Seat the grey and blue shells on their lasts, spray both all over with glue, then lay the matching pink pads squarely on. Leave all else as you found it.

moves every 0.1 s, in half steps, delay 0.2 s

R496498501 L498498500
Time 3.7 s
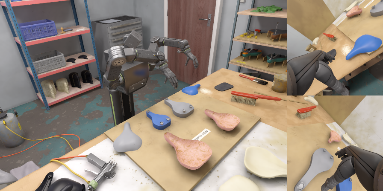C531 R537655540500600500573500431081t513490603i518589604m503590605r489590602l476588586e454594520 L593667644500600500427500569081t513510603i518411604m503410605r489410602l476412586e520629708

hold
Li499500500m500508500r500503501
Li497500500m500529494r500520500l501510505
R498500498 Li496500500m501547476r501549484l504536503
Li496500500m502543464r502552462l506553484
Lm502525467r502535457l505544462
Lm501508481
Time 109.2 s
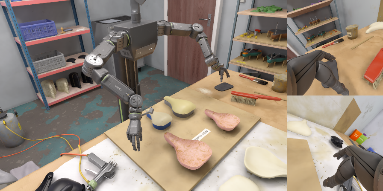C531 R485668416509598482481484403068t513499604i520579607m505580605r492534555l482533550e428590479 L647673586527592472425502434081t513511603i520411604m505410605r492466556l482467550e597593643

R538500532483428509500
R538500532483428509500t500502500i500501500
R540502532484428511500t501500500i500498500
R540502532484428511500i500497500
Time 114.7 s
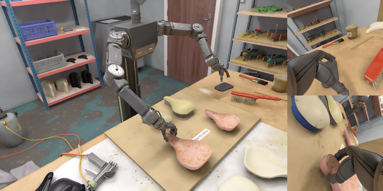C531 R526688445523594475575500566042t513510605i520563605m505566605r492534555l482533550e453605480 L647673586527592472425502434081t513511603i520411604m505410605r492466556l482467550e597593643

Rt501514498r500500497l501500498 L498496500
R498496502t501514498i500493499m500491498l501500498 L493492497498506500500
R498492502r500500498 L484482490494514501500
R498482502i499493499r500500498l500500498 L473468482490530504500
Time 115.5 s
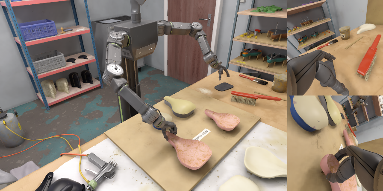C531 R526686445523594475575500566037t513513604i520562605m505564605r492533551l482533546e452604479 L644669583522591465417498444081t513511603i520411604m505410605r492466556l482467550e596591648

R519396541528516495500 L435420448469568511500
R531394566541524493500m500494498r500501499l500501499 L430420445465568512500
R540396583553530491500 L427418441464568512500
R546400594561534490500 L423418438460566513500e487478531
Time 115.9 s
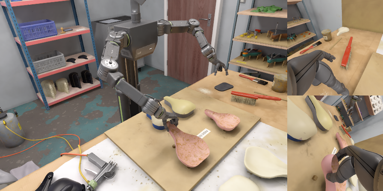C531 R527673449522595480578495562036t513513604i519561605m505564605r492533549l482533544e447596477 L634657575501586449404487477081t513511603i520411604m505410605r492466556l482467550e593586659

R549402599565536489500 L416414435457564511500e493478519
R549406601567536489500r500501499l500501499 L412412432453562508500
R549406601567538489500 L405412429450558504500
R548406604569538489500 L398410426447552501500
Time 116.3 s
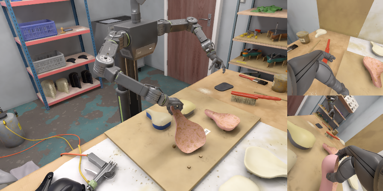C531 R536655465527596509588472539036t513514604i519561605m506563605r492534548l482534544e443590476 L619643563471571436404480521081t513511603i520411604m505410605r492466556l482467550e590583665

R548406604569538489500 L392410423445548497500
R546408604569538489500r499501499 L385412420444542491500
R548408604567538489500 L379416421443538485500
R548408604567538489500 L380422425446532481500
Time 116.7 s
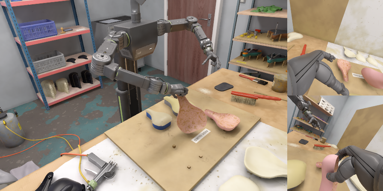C531 R544640482537585537591458506035t513514604i519561605m506563605r492535548l482535543e440587477 L603628551452552430415490552081t513511603i520411604m505410605r492466556l482467550e590582665

R546410606567538489500 L392428435450526480500
R546410606567538489500 L417442451459518483500
R546412606567536489500 L443458465469512487500
R543416602563536489500 L466474479
